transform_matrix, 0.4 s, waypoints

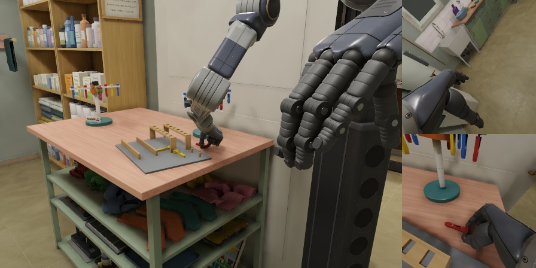R 145 -509 817, 16 -43 -89, -94 -35 0, 9, tips 15 29 125, 16 62 126, 7 44 69, -10 41 61, -21 40 55. L 284 406 1129, 0 0 -100, -100 0 0, 96, tips 15 12 123, 21 -106 124, 4 -106 125, -13 -107 122, -28 -104 102. Base. Camera 486 626 1215, -26 -92 -28, -96 27 0
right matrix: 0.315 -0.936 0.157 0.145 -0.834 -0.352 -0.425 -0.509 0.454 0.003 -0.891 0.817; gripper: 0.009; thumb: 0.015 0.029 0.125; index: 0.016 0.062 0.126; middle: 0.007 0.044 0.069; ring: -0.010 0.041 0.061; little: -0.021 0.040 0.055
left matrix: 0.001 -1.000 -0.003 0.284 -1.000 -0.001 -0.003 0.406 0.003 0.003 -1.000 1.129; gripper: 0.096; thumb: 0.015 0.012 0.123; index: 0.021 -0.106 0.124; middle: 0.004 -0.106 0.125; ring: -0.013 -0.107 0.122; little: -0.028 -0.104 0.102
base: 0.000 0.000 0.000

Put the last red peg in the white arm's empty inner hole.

right matrix: 0.615 -0.788 0.037 0.144 -0.774 -0.612 -0.164 -0.547 0.152 0.072 -0.986 0.931; gripper: 0.000; thumb: 0.015 0.034 0.124; index: 0.016 0.058 0.125; middle: 0.007 0.043 0.069
left matrix: 0.001 -1.000 -0.002 0.284 -1.000 -0.001 -0.002 0.406 0.002 0.002 -1.000 1.129
